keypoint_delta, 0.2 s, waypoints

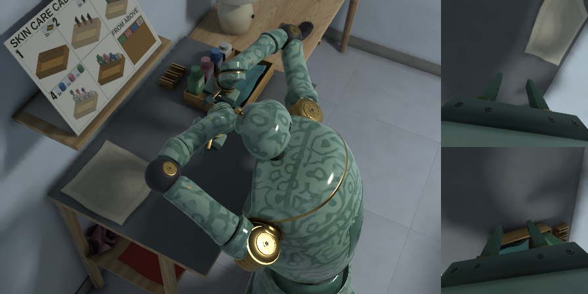R -18 1352 1202, -31 95 11, -88 -33 35, 50. L -72 1351 1034, -43 89 17, -83 -46 33, 51. Base. Camera 1481, 1 79 61, 100 -1 0

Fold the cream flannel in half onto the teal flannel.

R479503469510500495510506499 L470500473513513498516504494 B500500500
